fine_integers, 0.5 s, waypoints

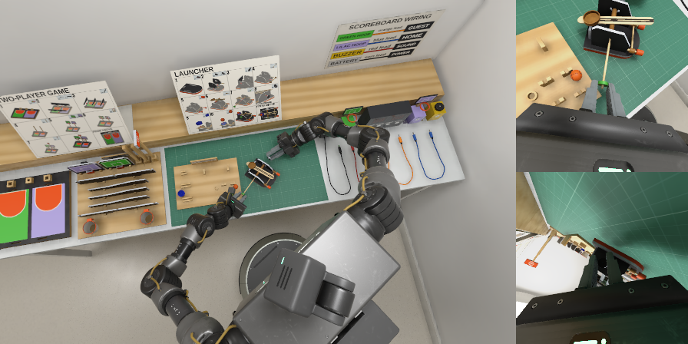R 487 -296 41, 27 83 -50, -72 -17 -67, 17. L 435 -76 44, 15 -64 -75, -98 -22 0, 17. Base. Camera 177 57 1385, 21 -19 -96, -67 -74 0
48728,-29599,4088,-18420,10048,2259,1713,43471,-7634,4429,20219,-16149,7637,1684,0,0,0

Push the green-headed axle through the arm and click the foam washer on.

48718,-29612,4098,-18417,10047,2260,1250,44010,-9685,4441,20256,-16226,7654,0,8,-5,-4
